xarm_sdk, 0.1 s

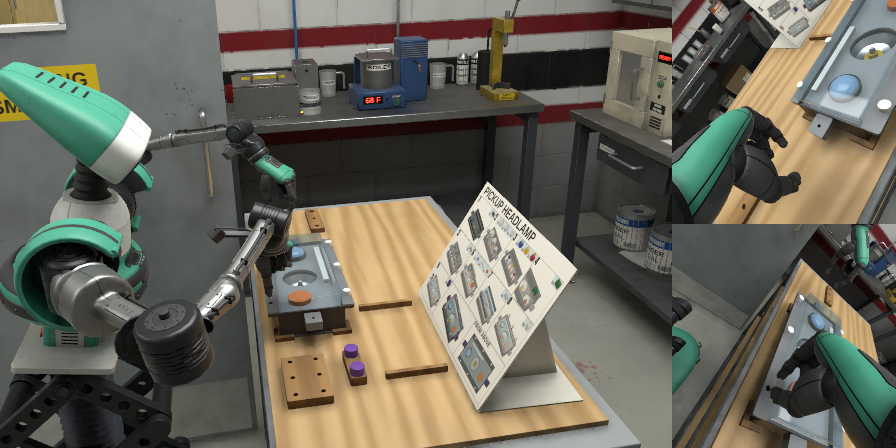R 389 -64 117, 1 1 -100, 4 100 1, 4, tips 15 33 124, 16 59 126, 7 45 62, -10 43 55, -22 42 51. L 449 318 137, 1 0 -100, -87 49 -1, 22, tips 15 -21 124, 15 -73 125, 6 -43 74, -10 -40 66, -21 -39 59. Base. Camera 348 -1269 773, 14 91 -40, 99 -17 -3
right.set_servo_cartesian([388.7, -64.3, 116.9, 179.4, 0.6, 177.7])
right.set_gripper_position(33)
right.move_thumb(15.3, 33.3, 124.3)
right.move_index(15.7, 58.8, 125.6)
right.move_middle(6.7, 45.4, 62.2)
right.move_ring(-9.8, 43.4, 55.4)
right.move_little(-21.7, 41.8, 50.6)
left.set_servo_cartesian([449.2, 317.8, 136.6, -179.5, 0.1, -119.4])
left.set_gripper_position(193)
left.move_thumb(15.0, -21.1, 123.9)
left.move_index(15.4, -72.7, 124.9)
left.move_middle(5.7, -43.1, 73.8)
left.move_ring(-9.7, -39.9, 65.6)
left.move_little(-21.2, -39.0, 59.4)
base.move(0.0, 0.0, 0.0)

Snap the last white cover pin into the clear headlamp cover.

right.set_servo_cartesian([389.9, -64.2, 114.5, 179.3, 0.6, 177.7])
right.set_gripper_position(0)
right.move_thumb(16.1, 43.4, 121.6)
right.move_index(17.8, 50.2, 122.8)
right.move_middle(6.7, 45.5, 62.2)
right.move_ring(-9.9, 43.7, 55.2)
right.move_little(-21.3, 41.8, 50.6)
left.set_servo_cartesian([449.4, 317.9, 136.4, -179.5, 0.1, -119.4])
left.set_gripper_position(195)
left.move_thumb(15.1, -20.8, 123.9)
left.move_index(15.3, -72.8, 124.9)
left.move_middle(5.7, -43.2, 73.9)
left.move_ring(-9.8, -40.0, 65.5)
left.move_little(-20.9, -39.0, 59.5)
base.move(0.1, 0.1, 0.0)
